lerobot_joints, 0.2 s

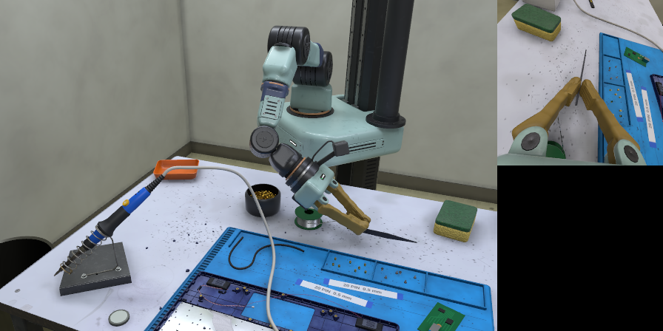R joints -46 58 86 70 61 43, 172 385 39, -56 60 -56, 73 68 -1, 1. Torso joints 638. Camera 607 935 486, -34 -83 -44, -92 38 -1
{"j1.pos": -46.2, "j2.pos": 57.7, "j3.pos": 86.0, "j4.pos": 70.3, "j5.pos": 61.3, "j6.pos": 42.8, "grip.pos": 1, "t1.pos": 637.9}

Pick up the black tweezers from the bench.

{"j1.pos": -41.6, "j2.pos": 49.8, "j3.pos": 94.2, "j4.pos": 70.8, "j5.pos": 60.5, "j6.pos": 44.6, "grip.pos": 0, "t1.pos": 638.0}
